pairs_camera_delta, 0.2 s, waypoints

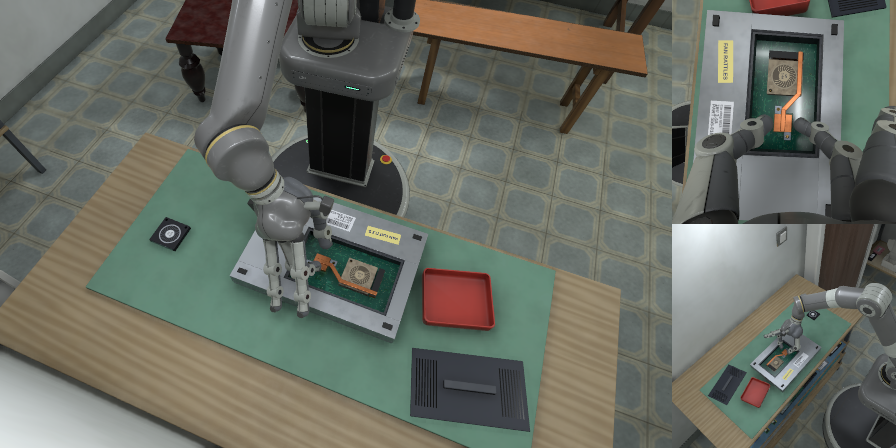R -34 53 801, 42 60 68, -36 80 -48, 28, tips 0 -27 176, 30 123 159, 0 24 178, -30 123 159. Camera 793, 1 -51 -86

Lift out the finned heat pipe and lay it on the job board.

position x=+0 y=+3 z=+4 rotation rx=+0.0 ry=-0.2 rz=-0.1 grip=+1 thumb thumb_x=+0 thumb_y=+0 thumb_z=+0 index index_x=+0 index_y=+4 index_z=-3 middle middle_x=+0 middle_y=+0 middle_z=+0 ring ring_x=+0 ring_y=+4 ring_z=-3
